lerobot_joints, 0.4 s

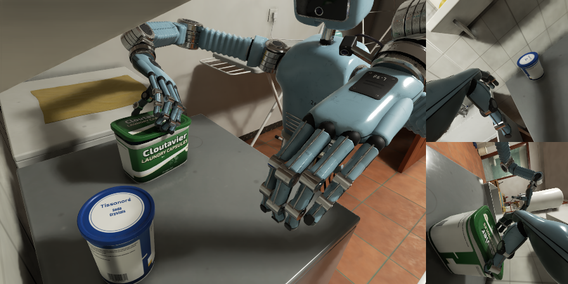R joints 98 72 -70 84 144 -51 -97, 656 -79 134, 60 17 -78, -19 98 6, 105, tips 16 29 126, 25 153 126, 6 148 128, -11 144 122, -27 147 106. L joints 75 79 -15 98 70 -90 29, 630 321 213, 0 0 -100, -100 -1 0, 108, tips 16 -21 126, 24 -156 127, 6 -157 126, -11 -158 122, -28 -157 102. Torso joints 223. Camera 891 444 434, -53 -65 -54, -79 61 4
{"right_j1.pos": 98.5, "right_j2.pos": 72.3, "right_j3.pos": -69.6, "right_j4.pos": 84.1, "right_j5.pos": 143.7, "right_j6.pos": -50.7, "right_j7.pos": -97.3, "right_grip.pos": 97, "right_thumb_x.pos": 15.8, "right_thumb_y.pos": 28.8, "right_thumb_z.pos": 126.1, "right_index_x.pos": 25.0, "right_index_y.pos": 153.3, "right_index_z.pos": 126.2, "right_middle_x.pos": 6.5, "right_middle_y.pos": 147.8, "right_middle_z.pos": 127.7, "right_ring_x.pos": -11.3, "right_ring_y.pos": 144.4, "right_ring_z.pos": 122.4, "right_little_x.pos": -27.4, "right_little_y.pos": 146.6, "right_little_z.pos": 106.0, "left_j1.pos": 74.9, "left_j2.pos": 79.4, "left_j3.pos": -15.0, "left_j4.pos": 97.6, "left_j5.pos": 70.1, "left_j6.pos": -89.8, "left_j7.pos": 29.3, "left_grip.pos": 100, "left_thumb_x.pos": 16.3, "left_thumb_y.pos": -21.0, "left_thumb_z.pos": 126.4, "left_index_x.pos": 24.4, "left_index_y.pos": -156.4, "left_index_z.pos": 126.8, "left_middle_x.pos": 6.3, "left_middle_y.pos": -157.2, "left_middle_z.pos": 126.3, "left_ring_x.pos": -11.3, "left_ring_y.pos": -158.2, "left_ring_z.pos": 121.7, "left_little_x.pos": -28.0, "left_little_y.pos": -157.0, "left_little_z.pos": 101.8, "t1.pos": 222.6}

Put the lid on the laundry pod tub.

{"right_j1.pos": 99.2, "right_j2.pos": 70.3, "right_j3.pos": -70.4, "right_j4.pos": 80.9, "right_j5.pos": 143.6, "right_j6.pos": -53.1, "right_j7.pos": -95.4, "right_grip.pos": 95, "right_thumb_x.pos": 15.9, "right_thumb_y.pos": 30.0, "right_thumb_z.pos": 126.2, "right_index_x.pos": 24.7, "right_index_y.pos": 149.4, "right_index_z.pos": 127.5, "right_middle_x.pos": 6.5, "right_middle_y.pos": 148.0, "right_middle_z.pos": 127.7, "right_ring_x.pos": -11.4, "right_ring_y.pos": 144.2, "right_ring_z.pos": 122.4, "right_little_x.pos": -27.4, "right_little_y.pos": 146.6, "right_little_z.pos": 106.0, "left_j1.pos": 75.0, "left_j2.pos": 79.4, "left_j3.pos": -15.0, "left_j4.pos": 97.6, "left_j5.pos": 70.1, "left_j6.pos": -89.8, "left_j7.pos": 29.2, "left_grip.pos": 100, "left_thumb_x.pos": 16.4, "left_thumb_y.pos": -21.1, "left_thumb_z.pos": 126.5, "left_index_x.pos": 24.4, "left_index_y.pos": -156.6, "left_index_z.pos": 126.7, "left_middle_x.pos": 6.2, "left_middle_y.pos": -156.8, "left_middle_z.pos": 126.6, "left_ring_x.pos": -11.3, "left_ring_y.pos": -158.2, "left_ring_z.pos": 121.7, "left_little_x.pos": -28.3, "left_little_y.pos": -157.2, "left_little_z.pos": 101.0, "t1.pos": 222.6}
